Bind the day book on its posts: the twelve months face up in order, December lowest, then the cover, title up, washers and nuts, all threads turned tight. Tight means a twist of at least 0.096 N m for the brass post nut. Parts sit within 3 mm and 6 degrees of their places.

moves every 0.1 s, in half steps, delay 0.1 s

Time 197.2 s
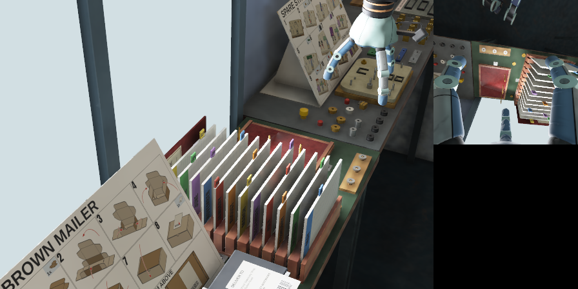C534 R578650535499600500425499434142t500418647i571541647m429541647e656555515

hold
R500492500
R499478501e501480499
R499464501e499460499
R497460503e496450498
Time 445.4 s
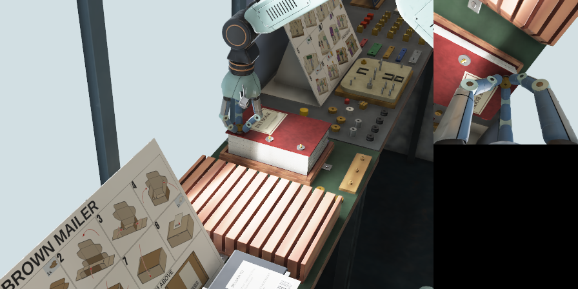C534 R513697565499600500417499555015t500484646i514507646m487508646e580589533

R500500500500604500500
R500498500500604500500
R500498500500604500500
R500500500500598500500t500506497i493496496m508494496
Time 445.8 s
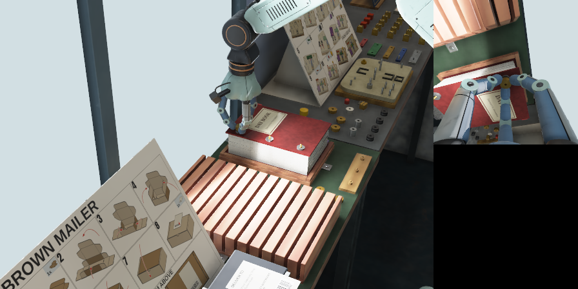C534 R513697565499600500480500598015t500484646i513508646m486507647e580590533

R500500500500566500500t500502499i498499499m503498499
R500498500500532500500t500499500i501501500m499501500
R500498500500512500500t500497500i503502500m497502500
R500500500t500497500
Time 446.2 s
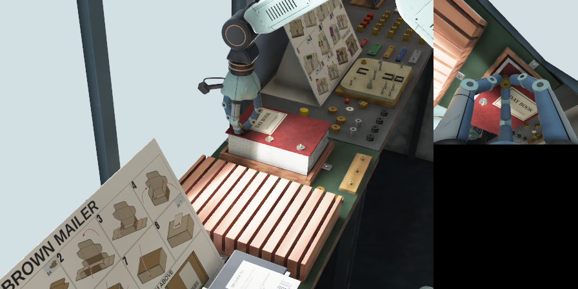C534 R513697565500600500530500595017t500483646i514509646m486508647e580590533

hold
Rm498501500
R500500500500492500500t500499500i501500501
R500500500500456500500i501500501m499501500
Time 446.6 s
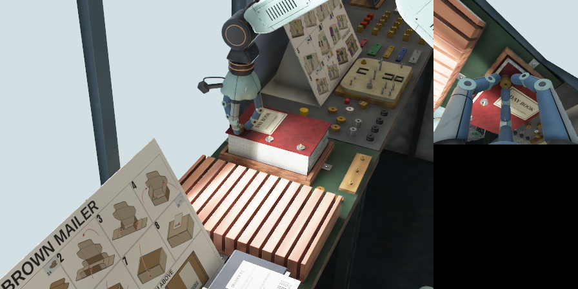C534 R513697565500600500532500595022t500481646i516510646m483509647e580590533

R500500500500420500500i501500501
R500500500500404500500i501500500
R500500500500398500500
R500500500500398500500
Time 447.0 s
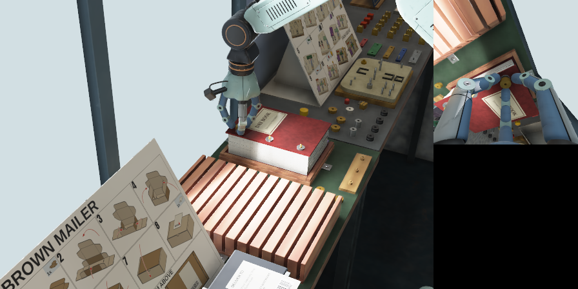C534 R513697565499600500482500598024t500480646i517510647m482510647e580590533

R500500500500400500500
R500500500500398500500
R500500500500398500500
R500500500500398500500
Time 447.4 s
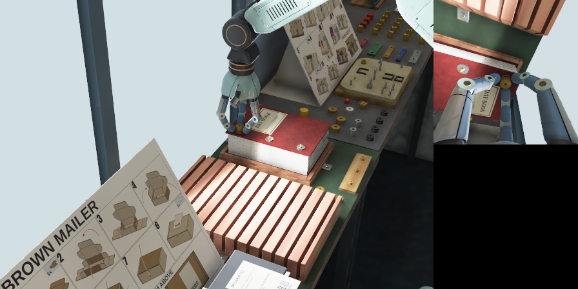C534 R512697565499600500418499557024t500480646i517510647m482510647e580589533

R500500500500400500500
R500500500500398500500
R500500500500398500500
R500500500500398500500
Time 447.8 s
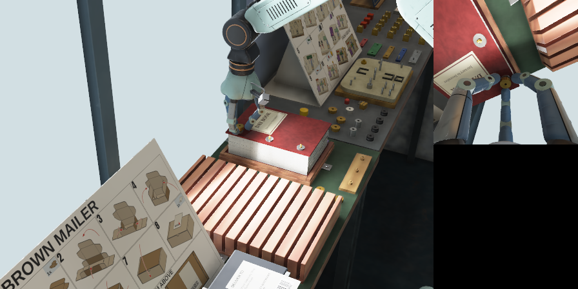C534 R512697565499600499401499484024t500480646i517510647m482510647e580589533

R500500500500400500500
R500500500500398500500
R500500500500398500500
R500500500500398500500
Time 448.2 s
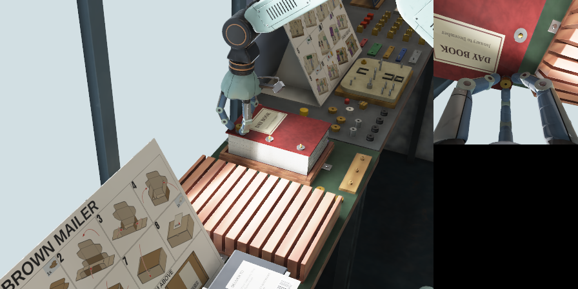C534 R512697565499600499441498419024t500480646i517510647m482510647e580590533

R500500500500398500500
R500500500500398500500
R500500500501398501500
R500500500501398501500
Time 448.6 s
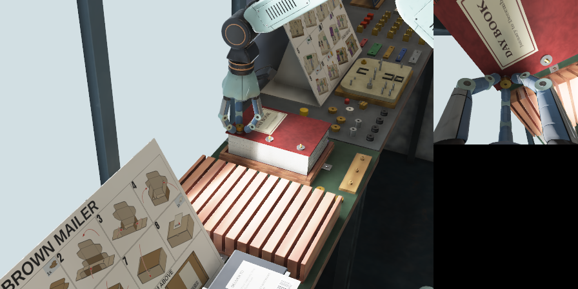C534 R513697565500600499515499401024t500480646i517510647m482510647e580590534

R500500500500404500500t500505500i496497500m505497500
R500500500500426500500
R500500500500452500500t500505500i496497500m505497500
R500498500500476500500t500500499i495498500
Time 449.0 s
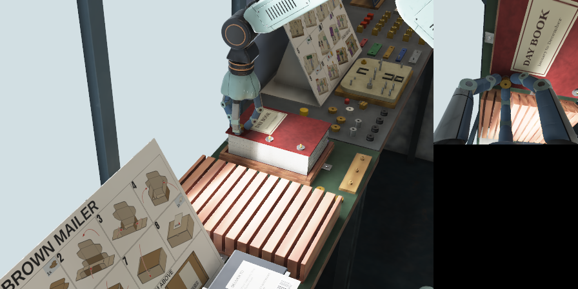C534 R513697565500600499574500432018t500483647i515509647m485509647e580590533

Rt500504498i495497498m506497497
R500500500t500511495i488493493m514493492
Rt500515493i483489488m519490488
R500500500500508500500
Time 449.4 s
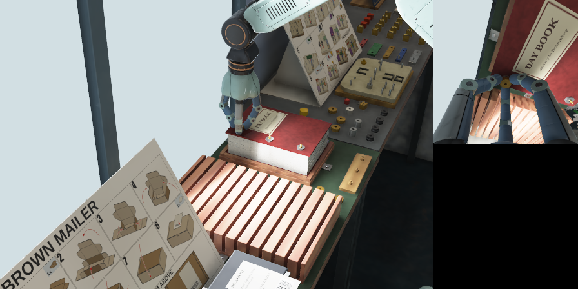C534 R513697565500600499581500441015t500484646i514508647m486507647e580590533

R500500500500542500500
R500498500500580500500t500510495i487492492m514493492
R500498500500598500500t500511495i485493492m514491492
R500498500500600500500t500513494i483493490m516489490
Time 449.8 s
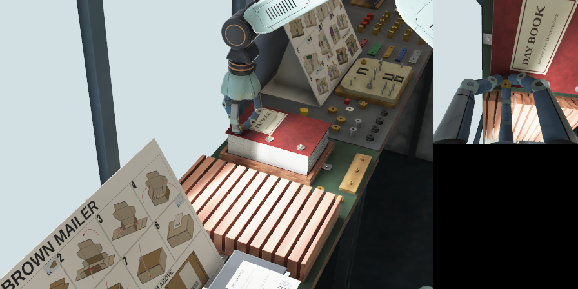C534 R513697565500600499558499419014t500485646i514506646m488508646e580590533

R500498500500602500500t500514493i481492489m517487489
R500498500500602500500t500515492i480492488m518486488
R500498500500600500500
R500498500499600499500
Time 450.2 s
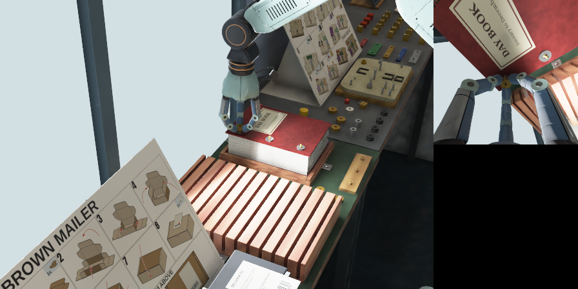C534 R512697565499600499485499401014t500485646i514506646m488508646e580590533

R500498500499602499500
R500498500500600500500
R500498500500600500500
R500498500500602500500
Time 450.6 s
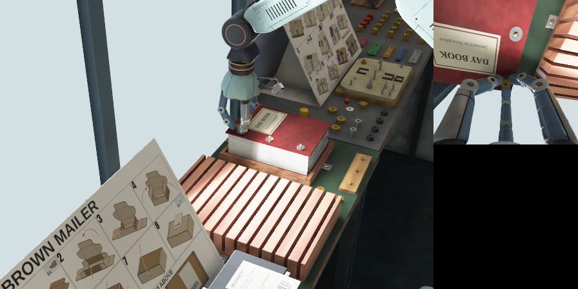C534 R512697565499600499421499439013t500485646i514506646m488508646e580590533

R500498500500602500500
R500498500500600500500
R500498500500600500500
R500498500500596500500i479492488m517486488
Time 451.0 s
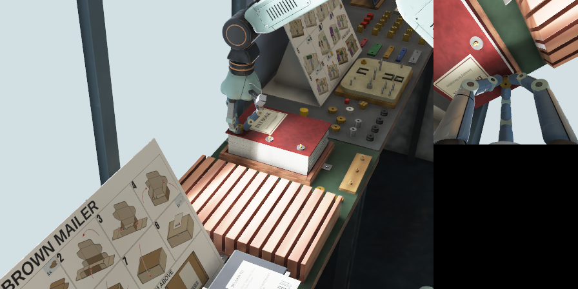C534 R513697565499600500401499511013t500485646i514506646m488508646e580590533

R500498500500566500500
R500498500500538500500
R500498500500524500500
R500498500500520500500
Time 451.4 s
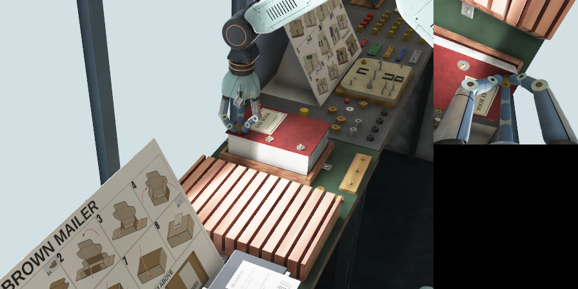C534 R513697565499600500420499560013t500485646i513507646m487507646e580589533

R500498500500522500500
R500498500500522500500
R500498500500520500500
R500498500500522500500i482490488
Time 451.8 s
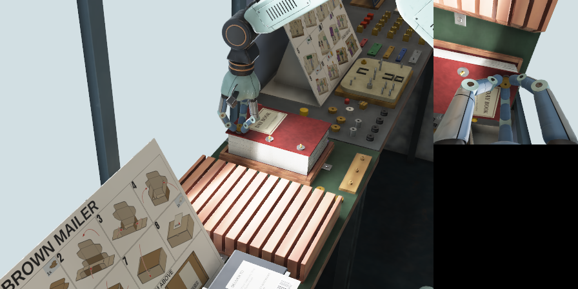C534 R512697565499600500431500572013t500485646i512508646m487506646e580590533

R500498500500522500500
R500498500500522500500
R500498500500522500500
R500498500500520500500
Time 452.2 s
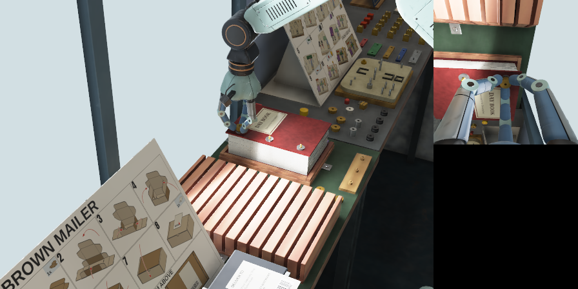C534 R512697565499600500444500583013t500485646i512508646m487506646e580590533

R501498499500520500500i482490489m519488488
R501498499500522500500
R500498500500522500500
R500498500500522500500
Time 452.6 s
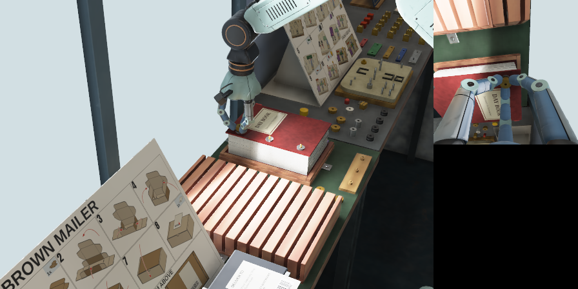C534 R513697565499600500458500591013t500485646i512508646m487507646e580590533

R500498500500522500500
R500498500500522500500
R500498500500520500500
R500498500500520500500
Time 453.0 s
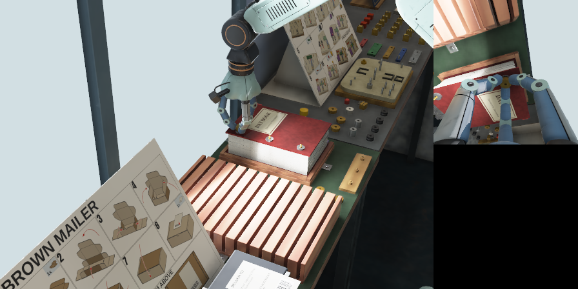C534 R513697565500600500474500596013t500485646i513507646m487507646e580590533

R500498500501522501500t500513494i484492491m516489490
R500498500501522501500t500515492i482491489m517488488
R500498500500522500500i481491488m518487487
R500498500500522500500
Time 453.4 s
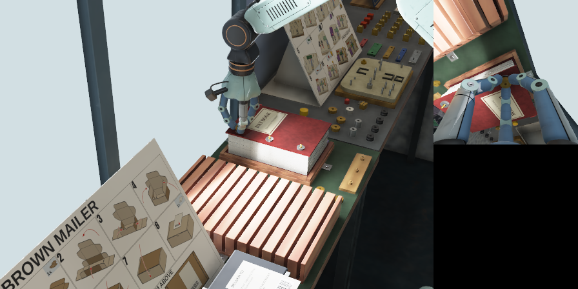C534 R513697565499600500489499599014t500485646i513506646m488508646e580589533

R500498500499522501500m517486488
R500498500499520501500
R500498500500516500500
R500498500501510499500
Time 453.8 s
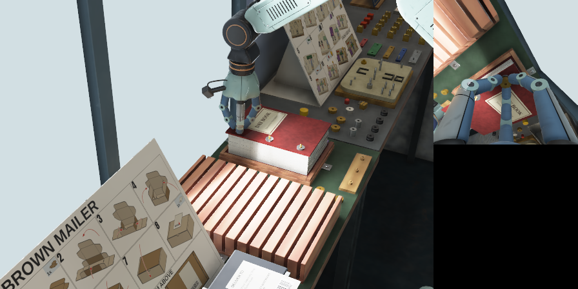C534 R513697565499600500505500600013t500485646i514505646m488508646e580589533

R500498500500508500500i479493488m516484488
R500498500500508500500
R500498500500508500500
R499498499500508500500
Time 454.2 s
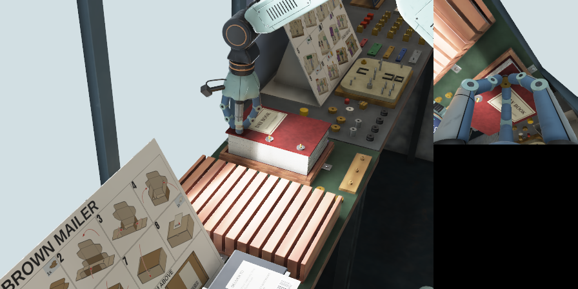C534 R513697565499600500512500599013t500485646i514505646m488508646e580589533

R500498500500508500500i479494488m515483488
R500498500500508500500
R500498500500508500500
R500500500500498500500
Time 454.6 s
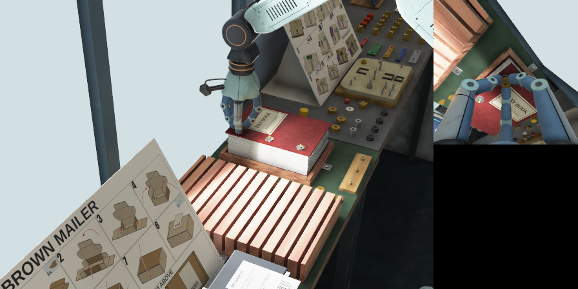C534 R513697565499600500518500598013t500485646i514505646m488508646e580589533

hold
Rt500516492i479495488
hold
hold
R500500500500484500500t500510496i487496494m510491494
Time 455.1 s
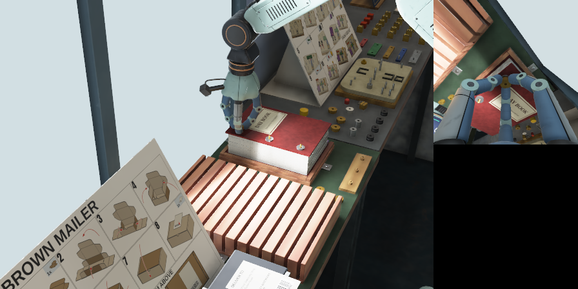C534 R513697565499600500516500599013t500485646i514506646m488507646e580590533

R500500500500466500500t500502499i498499499m502498499
R500500500500452500500t500498500i502500500m499501500
R500500500500438500500t500496500i503501500m497502500
R500500500500418500500t500492500i507503500m493505500
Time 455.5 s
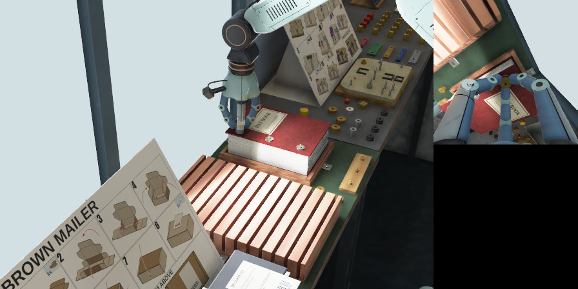C534 R513697565499600500494500600016t500484647i514507646m486507647e580590533

R500498500500410500500t500491500i508505500m492506500
R500492500500434500500t500495500i505504500m494504500
R501484499500468500500t500502500i499501500m501499500
R504478496500478500500m503498500
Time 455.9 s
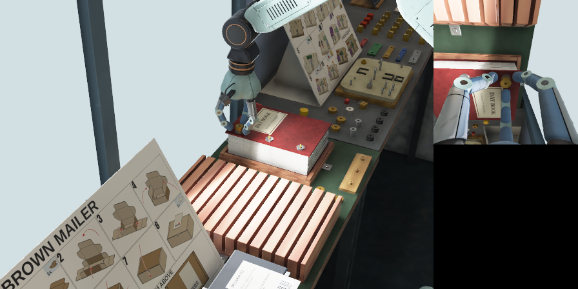C534 R513696565499600500440500580033t500475647i522511646m479513647e580589533

R512476492500476500500
R527486482500468500500
R539494471500464500500
R545500466500464500500
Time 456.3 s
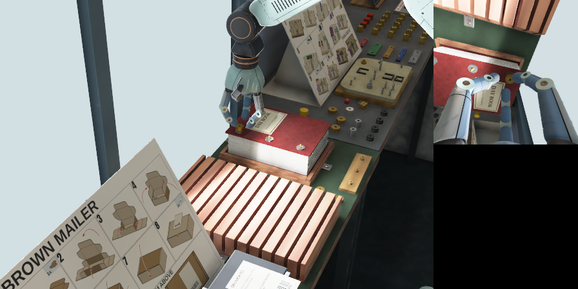C534 R516692563499600500425499567027t500479647i519511646m481511647e584585531

R545500466500462500500
R543500467499462499500
R542500466499462499500
R545500466500462500500
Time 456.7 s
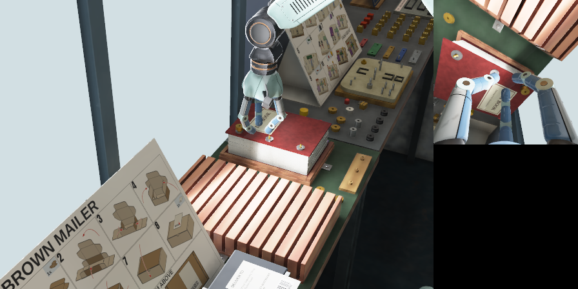C534 R525692555499600500409499542027t500479647i519511646m482511647e590577528

R545498466500462500500
R545498466499462499500
R543500467499462499500
R543500467500462500500
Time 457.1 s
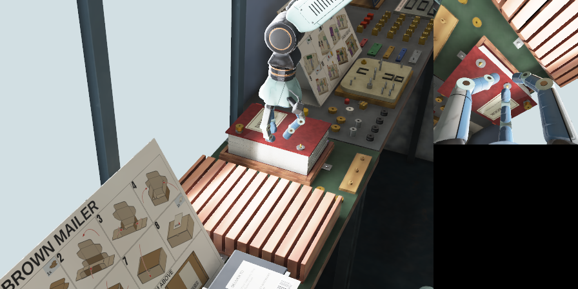C534 R535692548499600499401499514027t500479647i519511646m482511647e596571524

R543500467500464500500
R545500466499462499500
R545500466499462499500
R543500467500462500500
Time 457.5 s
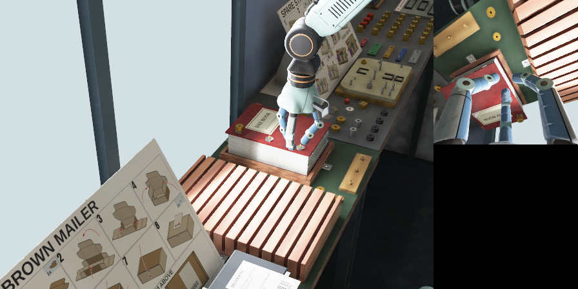C534 R545692540499600499401499485027t500479647i519511646m482511647e602567520

R545500466500462500500
R545500466500462500500
R542504469501462499500
R528518480500464497500
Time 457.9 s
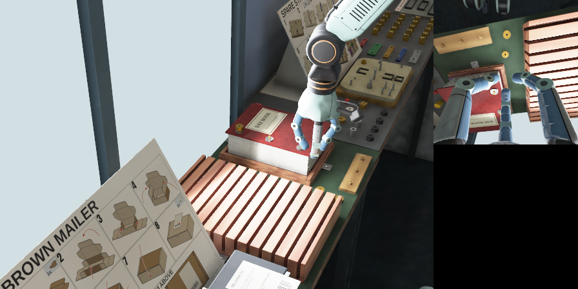C534 R555692533498600499410498457027t500479647i519511646m482511647e608563517

R515536490499462499500
R504548496500462500500
R501552499500464500500
R500546500500470500500
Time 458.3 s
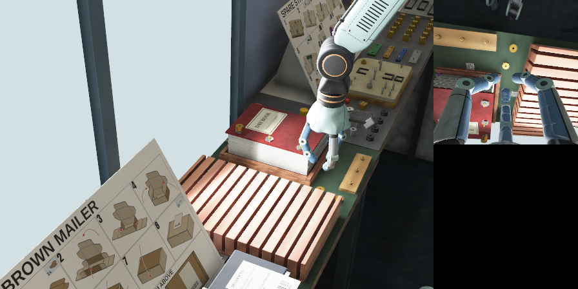C534 R559699530499600500426499433027t500479647i519511646m482511647e606564517

R500536500500476500500
R500526500500482500500
R500516500500488500500
R500508500
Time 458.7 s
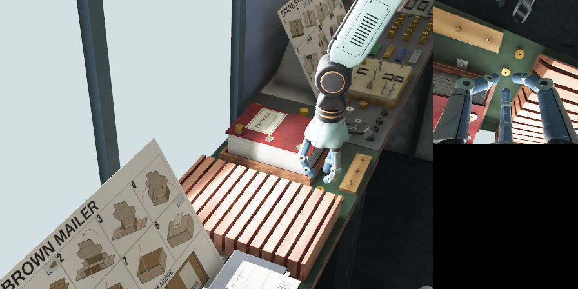C534 R559707530500600499440499420027t500479647i519511646m482511647e599568520

hold
hold
hold
R500508500
R500520500
